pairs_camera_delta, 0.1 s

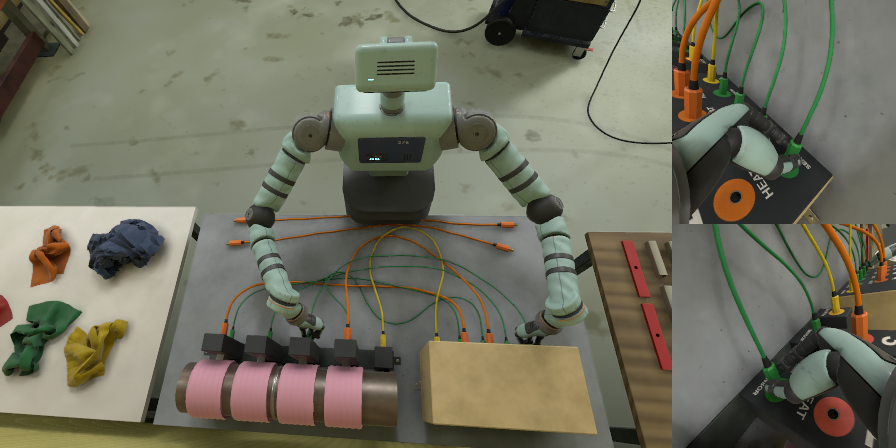R -79 346 1128, -17 78 59, 98 12 13, 4, tips 14 26 105, 15 47 106, 5 38 53. L 560 349 1060, 40 76 51, 88 -16 -44, 3, tips 13 -29 104, 13 -50 105, 6 -38 53. Base. Camera 2059, -9 -45 -89

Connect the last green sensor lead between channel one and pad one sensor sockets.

R: position x=-1 y=+3 z=-1 rotation rx=-0.1 ry=+0.0 rz=+0.0 grip=-4 thumb thumb_x=-3 thumb_y=+12 thumb_z=-4 index index_x=+0 index_y=-11 index_z=-4 middle middle_x=+0 middle_y=+0 middle_z=+1 | L: position x=+0 y=+2 z=-1 grip=-3 thumb thumb_x=-2 thumb_y=-10 thumb_z=-4 index index_x=+1 index_y=+9 index_z=-3 middle middle_x=+0 middle_y=+0 middle_z=+0 | base forward=+0 left=+0 turn_left=+0.0
